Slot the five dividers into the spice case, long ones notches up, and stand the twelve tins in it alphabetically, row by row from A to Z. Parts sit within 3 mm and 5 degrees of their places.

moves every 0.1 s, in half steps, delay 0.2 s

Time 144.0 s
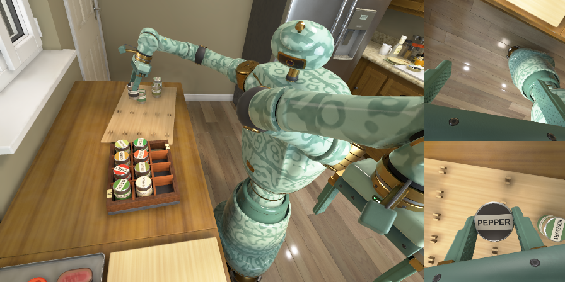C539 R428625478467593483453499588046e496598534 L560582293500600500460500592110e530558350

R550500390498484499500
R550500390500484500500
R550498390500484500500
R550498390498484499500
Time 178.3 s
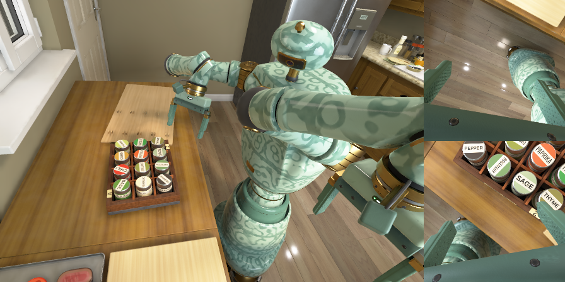C539 R490619404482593467411500546110e472594484 L560582293500600500460500592110e530558350

hold
hold
hold
hold
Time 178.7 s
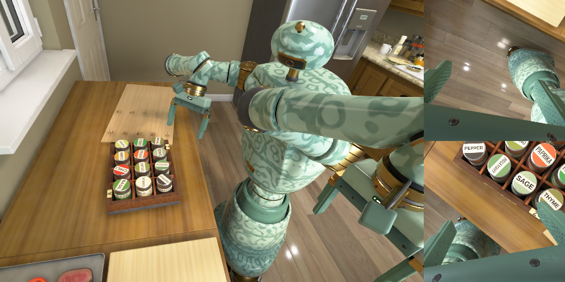C539 R490619404482593467411500546110e472594484 L560582293500600500460500592110e530558350

hold
hold
hold
hold
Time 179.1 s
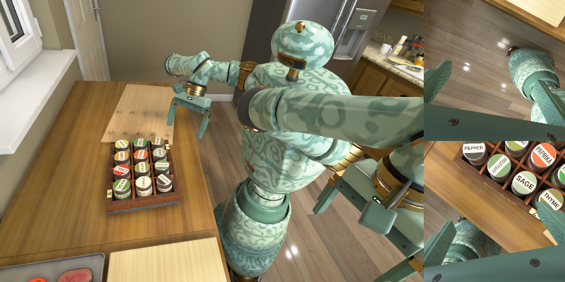C539 R490619404482593467411500546110e472594484 L560582293500600500460500592110e530558350

done
